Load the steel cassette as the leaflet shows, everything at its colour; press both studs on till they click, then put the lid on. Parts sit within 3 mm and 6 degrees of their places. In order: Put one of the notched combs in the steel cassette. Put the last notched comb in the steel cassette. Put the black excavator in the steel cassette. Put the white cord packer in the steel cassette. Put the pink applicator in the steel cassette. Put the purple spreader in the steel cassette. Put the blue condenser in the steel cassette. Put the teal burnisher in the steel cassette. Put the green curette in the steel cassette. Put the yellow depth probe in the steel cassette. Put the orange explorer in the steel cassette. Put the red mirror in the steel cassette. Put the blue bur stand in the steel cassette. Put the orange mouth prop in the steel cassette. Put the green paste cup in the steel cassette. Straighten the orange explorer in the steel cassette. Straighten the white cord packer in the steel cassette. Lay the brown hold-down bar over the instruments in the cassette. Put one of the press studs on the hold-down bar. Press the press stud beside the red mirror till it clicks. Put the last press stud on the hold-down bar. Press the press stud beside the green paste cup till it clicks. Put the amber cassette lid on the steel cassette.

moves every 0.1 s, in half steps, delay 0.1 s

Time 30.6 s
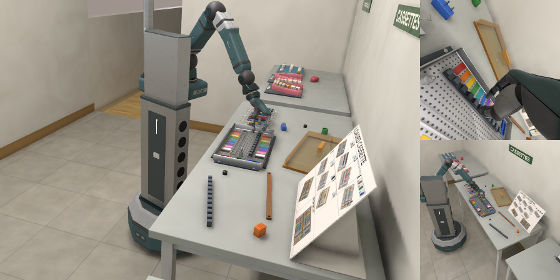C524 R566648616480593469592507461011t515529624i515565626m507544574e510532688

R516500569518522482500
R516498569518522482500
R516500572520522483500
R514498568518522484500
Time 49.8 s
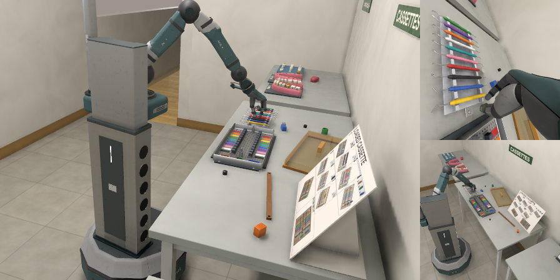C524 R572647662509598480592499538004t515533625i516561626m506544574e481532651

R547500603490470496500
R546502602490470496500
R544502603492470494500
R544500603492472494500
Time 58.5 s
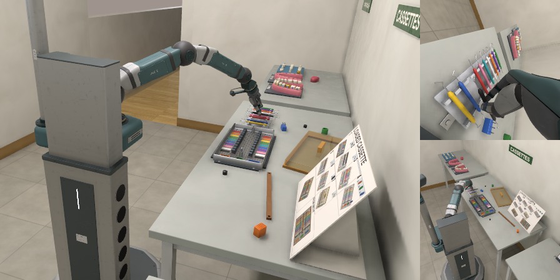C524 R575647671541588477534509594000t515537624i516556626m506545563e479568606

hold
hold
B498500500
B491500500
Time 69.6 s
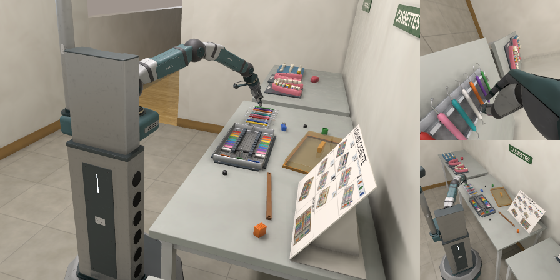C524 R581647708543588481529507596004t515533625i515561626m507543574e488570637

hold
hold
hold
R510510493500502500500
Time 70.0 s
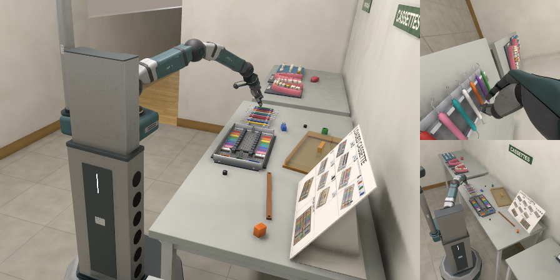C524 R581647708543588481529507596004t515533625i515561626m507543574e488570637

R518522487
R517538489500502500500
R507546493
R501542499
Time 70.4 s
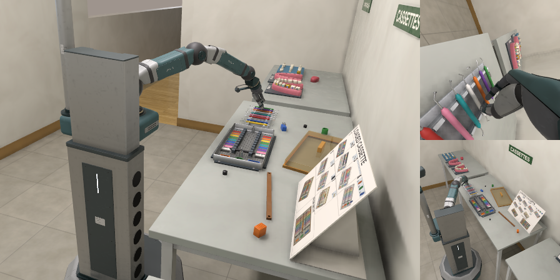C524 R584653706543588480530507595004t515533625i515561626m507543574e490573637

R500530500
R500514500
hold
R500502500
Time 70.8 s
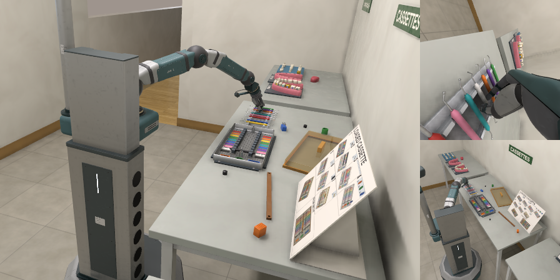C524 R584658706543588480530507595004t515533625i515561625m507543574e491577637

Rt500506500i500495500
hold
Rt500506500i500495500
Rt500502499i500498499
R500500500t501506498i501494498m500500499
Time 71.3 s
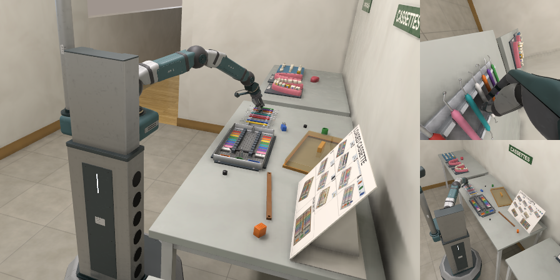C524 R584658706543588480530507595000t515536625i516558626m507543574e491577637

Rt501509497i501491497m500500497
Rt501509497
Rt501509497m500500497
Rm500500497
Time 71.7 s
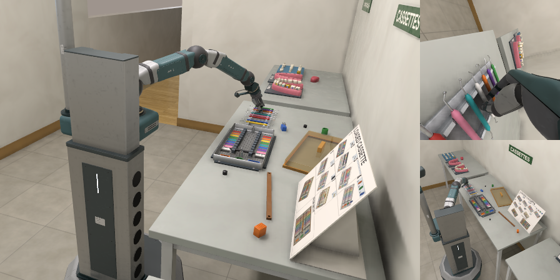C524 R584658706543588480530507595000t515537625i516557626m507543572e491577637

Rm500500497
Rm500500497
hold
Rm500500497
hold
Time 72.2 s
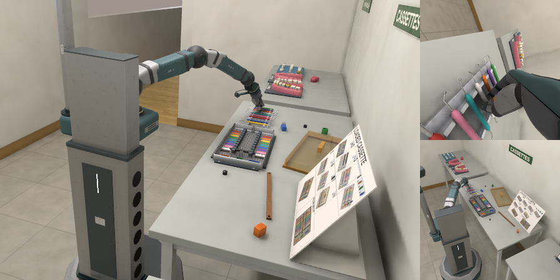C524 R584658706543588480530507595000t515537624i516557626m507544568e491577637

R501498499
Rm500500497
hold
hold
R500488500m500501498
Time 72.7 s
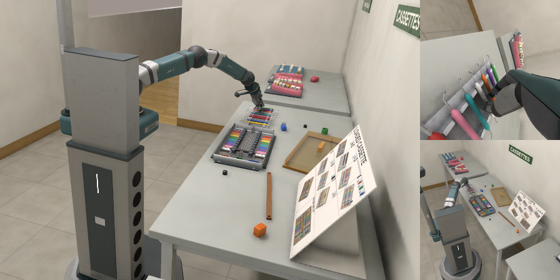C524 R584658706543588480530507595000t515537624i516557626m507544564e491577637

R500472500500500500500
R504454493
R513448482500502500500
R528460458499508501500
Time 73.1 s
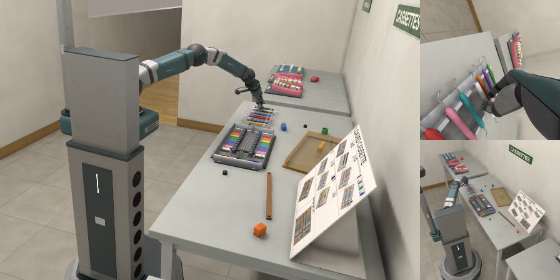C524 R584653706543588480530507595000t515537624i516557626m507545563e490574636

R542478435499510501500
R551492421499512501500
R551498421500512500500
R546500428500512500500
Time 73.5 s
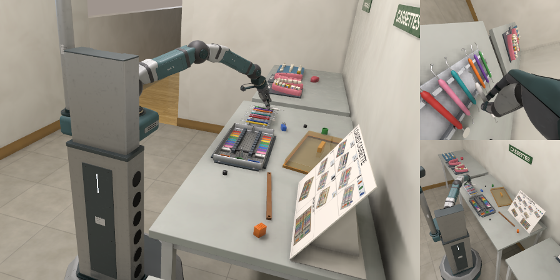C524 R592647694541588476536508593000t515537624i516557626m507545563e493570631

R539500438500510500500
R530500453499508501500
R521500467
R513500482499502499500
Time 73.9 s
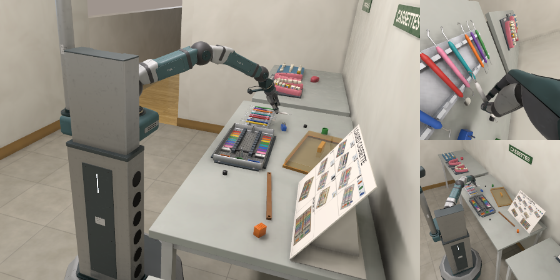C524 R599647681539588473543508590000t515537624i516557626m507545563e496571626

hold
hold
hold
hold
B495500501
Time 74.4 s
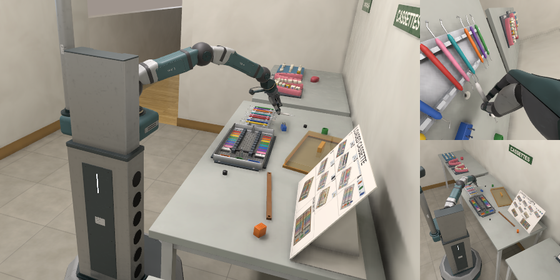C524 R601647679539588472544509590000t515537624i516557626m507545563e497571625

B488500502
B478500504
B469500506
R499498499 B460500508
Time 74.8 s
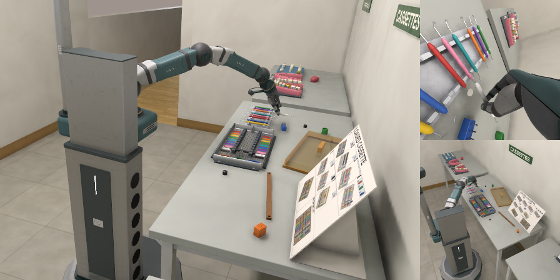C524 R599647675540588472543509590000t515537624i516557626m507545563e495571621

B453500509
B446499511
B440499512
B435499512
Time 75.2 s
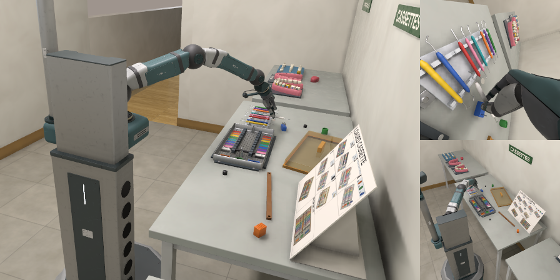C524 R590647662540588473541509591000t515537624i516557626m507545563e487571605

B431499511
B428499512
B427499512
B427499513
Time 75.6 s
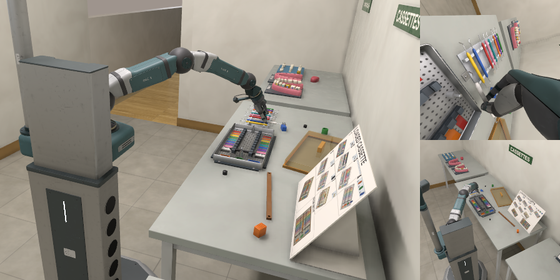C524 R576647642541588475538509592000t515537624i516557626m507545563e476571581

B428499513
B430499512
B434499512
B438499511
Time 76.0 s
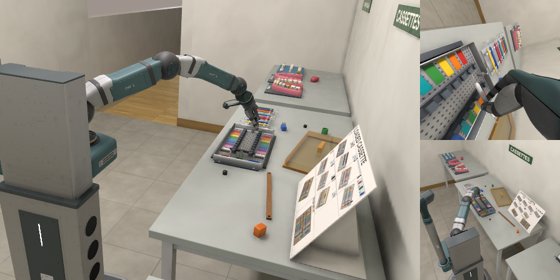C524 R563647619542588477534509594000t515537624i516557626m507545563e465571555

B444500509
B450500508
Rt502508498i502491497 B458500509
B466500508
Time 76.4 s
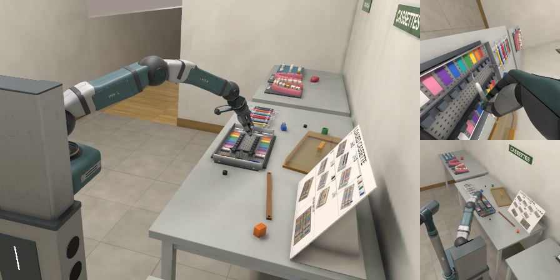C524 R554647600543588478532509594000t515537624i516557626m507545563e457571534

B474500505
B483500503
hold
hold
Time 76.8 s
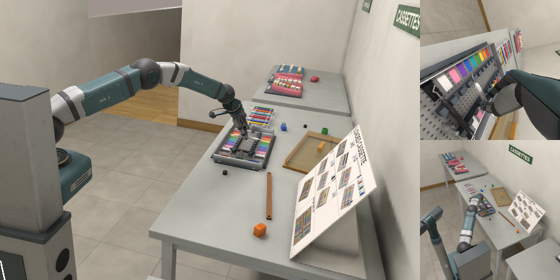C524 R549647591543588479530508595000t515537625i517557626m507545562e454571524

hold
hold
hold
R496510490
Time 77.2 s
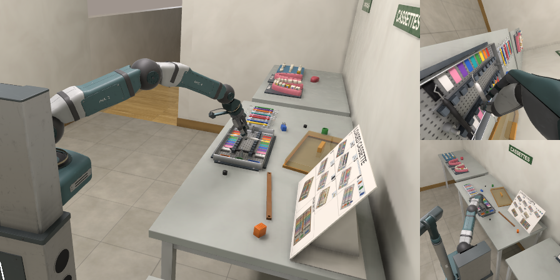C524 R549647592543588478530509595000t515537625i517557626m507545562e454571523

R493520482497500500500
R493522476
R496520479497500500500
R497526486
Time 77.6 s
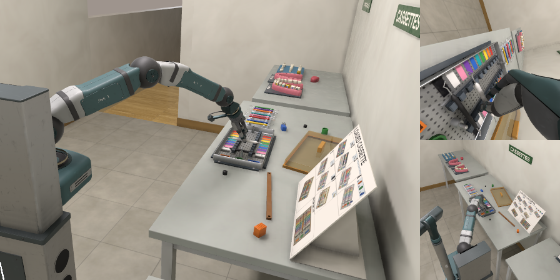C524 R548650589543587478530510595000t515537625i517557626m507545562e453569522

R497532494
R499532499
R500526500
R500514500
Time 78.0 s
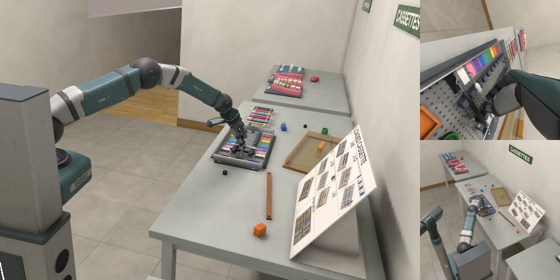C524 R547656587543587477530510595000t515537625i517557626m507545562e454570522

R500506500
hold
hold
R499496499
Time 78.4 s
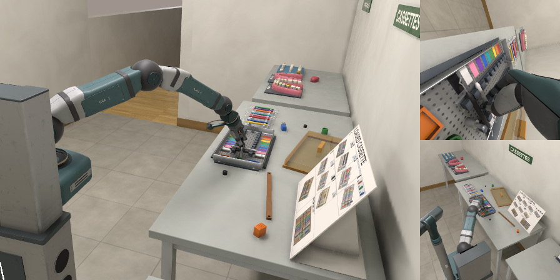C524 R547658587543587477530510595000t515537625i517557626m507545562e454572523

R500494497t501506498i500493497
R500494497t500502499i500497499
Rt500499500i500501500
Rt500496500i500503500
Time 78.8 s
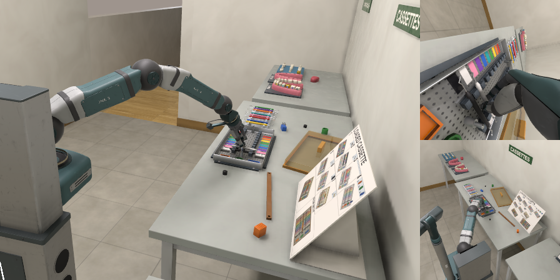C524 R547657587543587477530510595000t515537624i516558626m507545562e454571523

Rt500496500i500503500
hold
Rt500497500
hold
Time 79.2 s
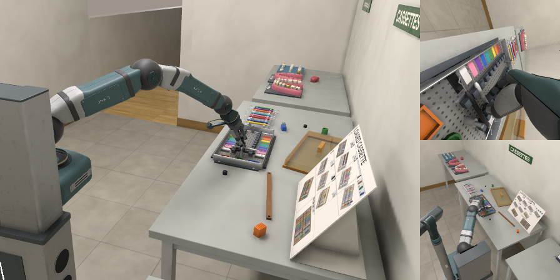C524 R547657587543587477530510595003t515535624i516561626m507545562e454571522

Rt500496501
R499500501
R500500503
hold
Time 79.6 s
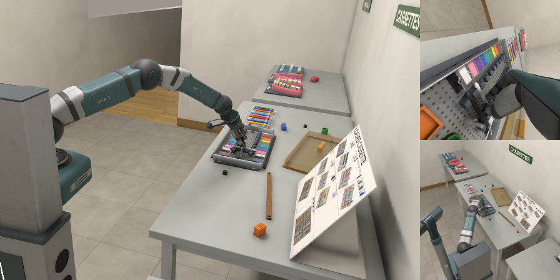C524 R547657587543587477530510595004t515534624i516562626m507545562e454571523

R501498501t501497501
R501494501t501497501
R500488503
R499478501
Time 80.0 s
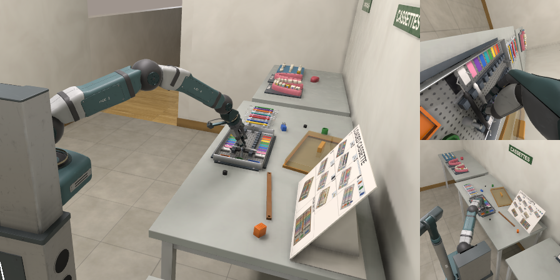C524 R548657587543587477530510595007t516532625i516562626m507545562e454571523

R497468503t500501500m500499503
R487460516500498500500t499502499i500499499m500499504
R475460534500494500500m500499508
R458474557501490499500t499502499m499500505
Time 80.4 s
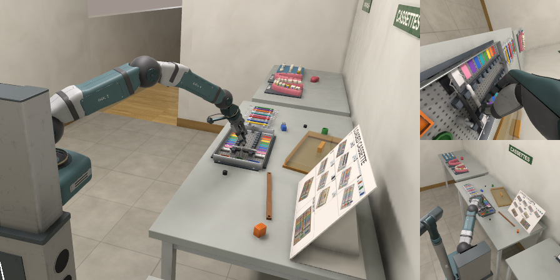C524 R547651589543587477529510595007t516531625i516561626m507544565e453568522

R446488574503488500500
R439500581503488500500m500500502
R439500581503488500500m500500502
R445500575503490500500m500500502
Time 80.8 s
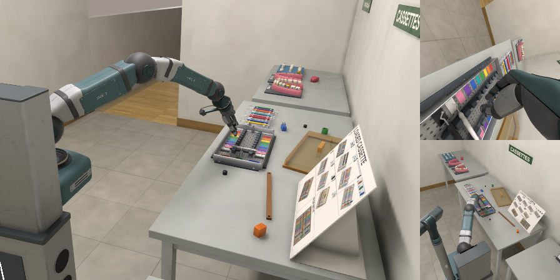C524 R537647603545588482522509597004t515533624i516561625m506544570e448567528

R451500567503490500500i499500500m500500502
R462500550m500500502
R473500533501496501500m500500502
R484498518m500500502
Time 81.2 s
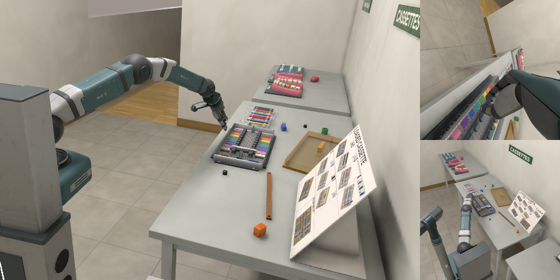C524 R527647616546588487515507599004t515533624i516561625m506543572e445570533

R494500508500498500500
hold
hold
hold
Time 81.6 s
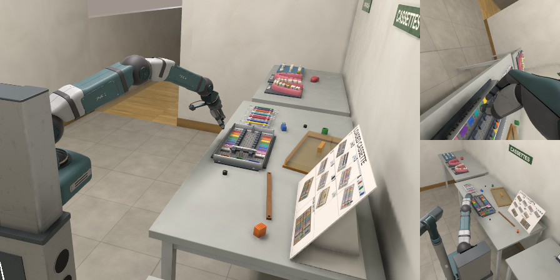C524 R525647619546588487514507599004t515533624i515561625m506543574e444571534

B505500499
B514500497
B525500494
B534500491
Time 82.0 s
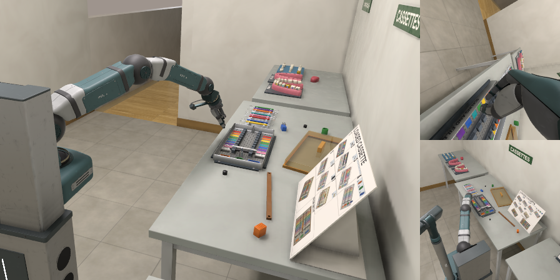C524 R527647621546588487514507599004t515533624i515561625m506543574e445571536

B543499489
B551499487
B558499486
B563499486
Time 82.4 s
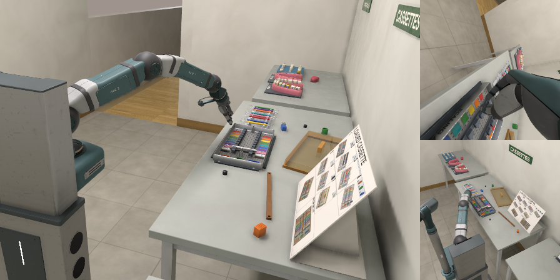C524 R536647635545588486517507598004t515533624i515561625m506543574e451571551

B568499484
B571499484
B572499483
B571499483
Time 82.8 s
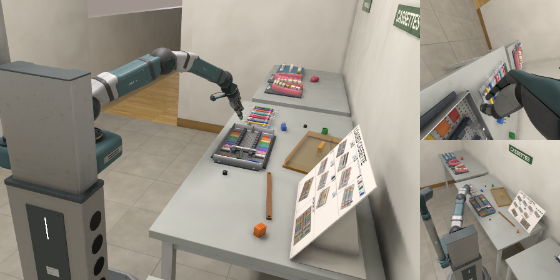C524 R551647656545588483522507597004t515533624i515561625m506543574e462571575

B570499483
B566499484
B561499485
B555499487
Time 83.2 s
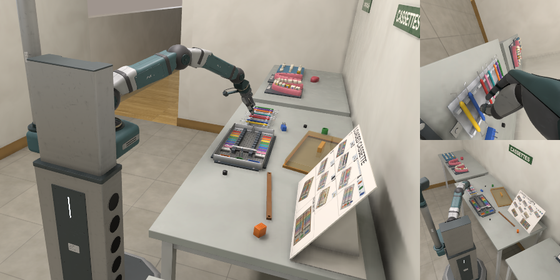C524 R568648675544588481527507596004t515533624i515561625m506543574e474571599

B548499489
B539499491
B530500494
B520500497
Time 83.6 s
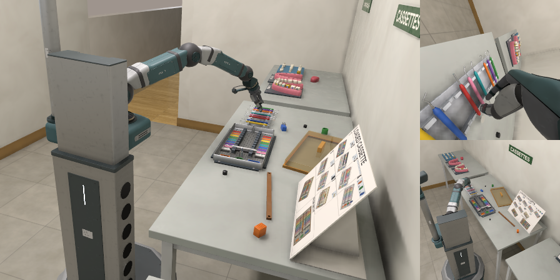C524 R579648687543588480530507595004t515533624i515561625m506543574e484571616

B510500498
hold
hold
hold
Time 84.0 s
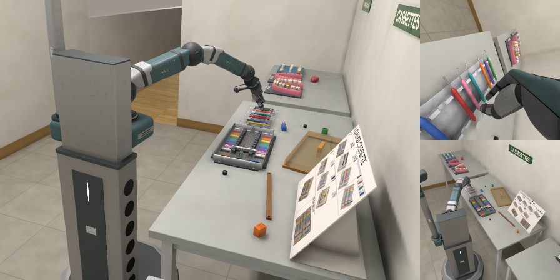C524 R581647690543588480530507595004t515533624i515561625m506543574e486571621

hold
hold
hold
R494510508
R489524514500498500500
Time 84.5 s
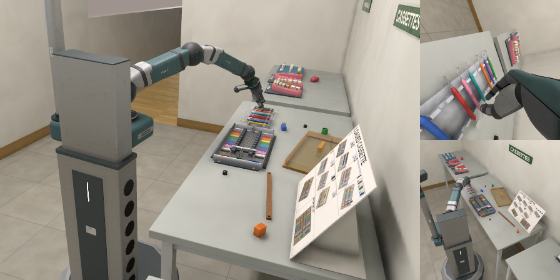C524 R581647690543588480530507595004t515533624i515561625m506543574e486571620

R490538513
R496544507
R499540501
R500530500
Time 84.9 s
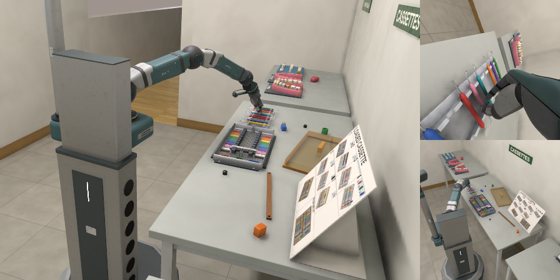C524 R579655692543588480529507595004t515533624i515561625m506543574e487575622

R500514500
hold
hold
Rt500504500i500496500
hold
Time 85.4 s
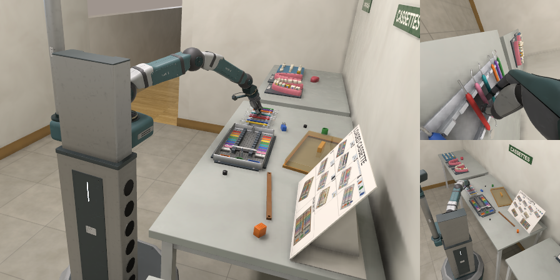C524 R580658692543588480529507595004t515533624i516561625m506543574e487577622

Rt500504500
Rt500501500i500499500
Rt501504499i501497499m500500499
Rt501507497i501493497m500500497
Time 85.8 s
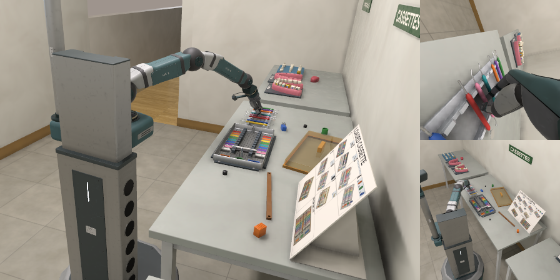C524 R579658692543588480529507595000t515536625i516558626m506543574e487577622

hold
Rt500507498i501493498m500500497
Rm500500497
Rm500500497
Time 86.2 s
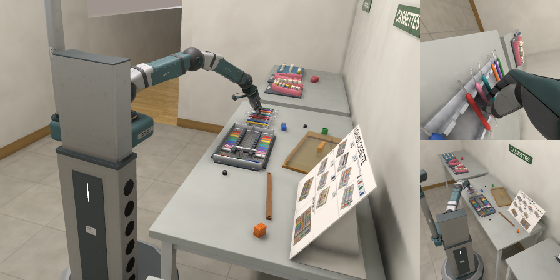C524 R579658692543588480529507595000t515537624i516557625m507544571e487577622

Rt501507498m500500497
R500492500
R500478500m500500497
R503462494
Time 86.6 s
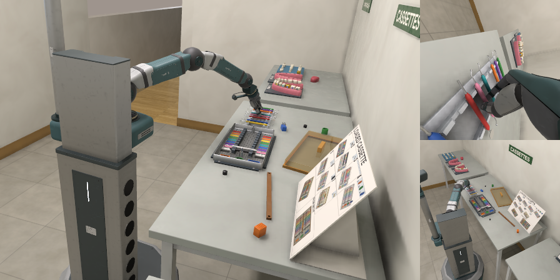C524 R580657692543588480529507595000t515537624i516557625m507544568e487576622

R508448486500502500500
R523452466500506500500m500500497
R538472442499510501500
R551490424499512501500
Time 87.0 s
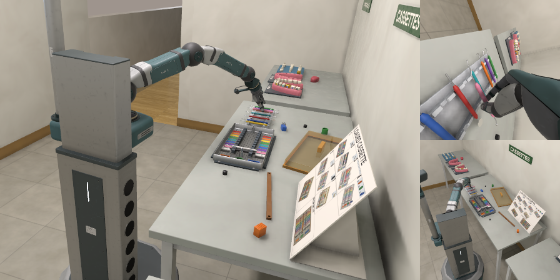C524 R582648687543588479532507595000t515537624i516557625m507544565e487571620

R556496418499514501500m500501498
R556498415500514500500
R556500415499514499500
R552500419497512500500
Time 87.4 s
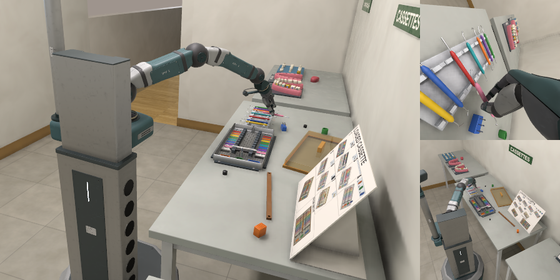C524 R593647670540588474541508591000t515537624i516557625m507545563e491570613

R548500429499512501500
R538500445500510500500
R527500459500506500500
R517498475499504499500
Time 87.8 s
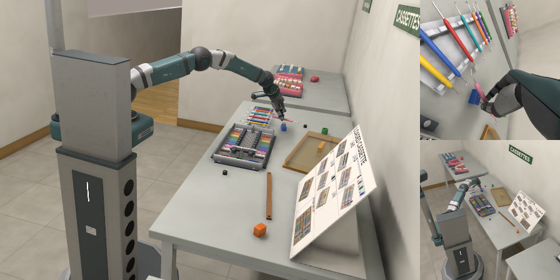C524 R602647657537588471548509587000t515537624i516557625m507545562e495573608

R507500487
hold
hold
hold
B498500501
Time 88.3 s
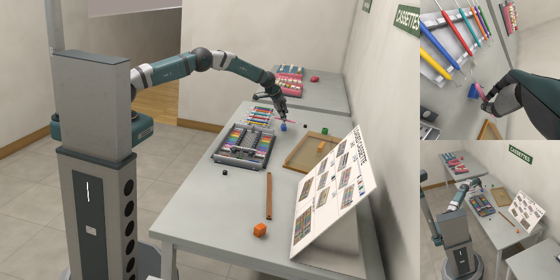C524 R603647654537588470549509587000t515537624i516557625m507545562e496573606

B491500503
R499498499500500500500 B481500506
B470500509
B460500512
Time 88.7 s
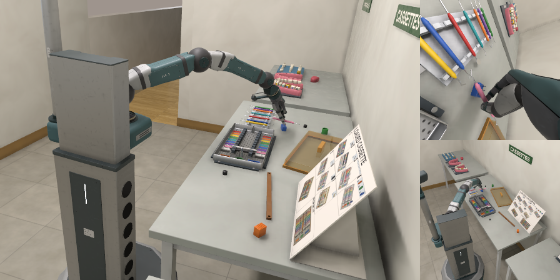C524 R600648652538588470548509587000t515537624i516557625m507545562e494573604

B452499516
B445499518
B439499519
B434499519
